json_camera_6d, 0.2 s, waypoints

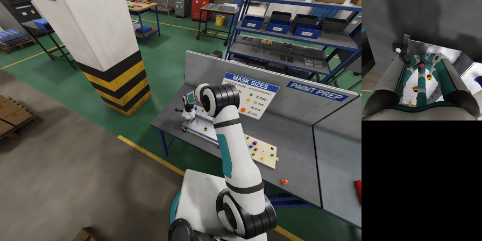R 64 9 998, 3 60 80, 94 -30 18, 7, tips 0 -13 146, 13 -4 146, 7 9 146, -6 8 147, -10 -3 147. Base. Camera 865, 0 -59 -81
{"arm": {"position": [0.064, 0.009, 0.998], "rotation": [-0.347, -0.746, 0.569, 0.937, -0.298, 0.181], "gripper": 0.007, "thumb": [0.000, -0.013, 0.146], "index": [0.013, -0.004, 0.146], "middle": [0.007, 0.009, 0.146], "ring": [-0.006, 0.008, 0.147], "little": [-0.010, -0.003, 0.147]}, "base": [0.000, 0.000, 0.000]}

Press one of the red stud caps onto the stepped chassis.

{"arm": {"position": [0.064, 0.014, 1.003], "rotation": [-0.347, -0.746, 0.568, 0.937, -0.298, 0.181], "gripper": 0.000, "thumb": [0.000, -0.002, 0.141], "index": [-0.001, 0.000, 0.139], "middle": [-0.002, -0.002, 0.139], "ring": [0.005, -0.004, 0.137], "little": [0.002, 0.000, 0.140]}, "base": [0.000, 0.000, 0.000]}
